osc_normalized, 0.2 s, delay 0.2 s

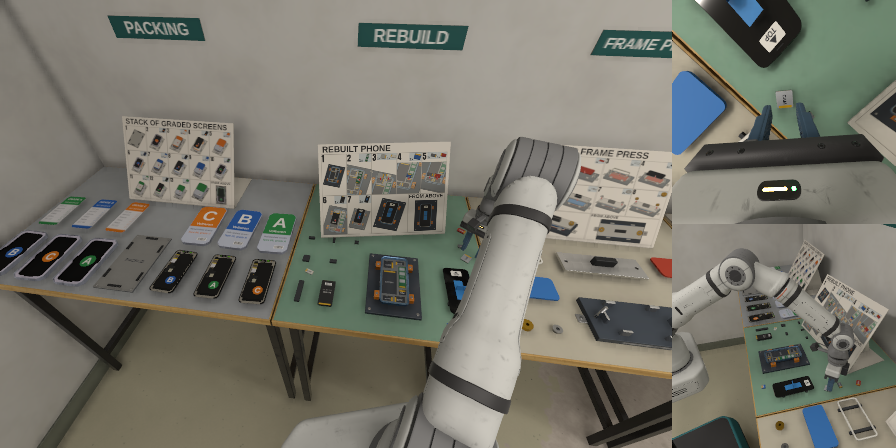R 564 -365 36, -6 8 -100, 80 60 0, 34. Base. Camera 6 137 739, 72 -10 -69, -14 -99 0

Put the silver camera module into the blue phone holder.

[0.000, -0.003, 0.001, 0.006, 0.005, -0.002, 0.38, 0.000, 0.000, 0.000]
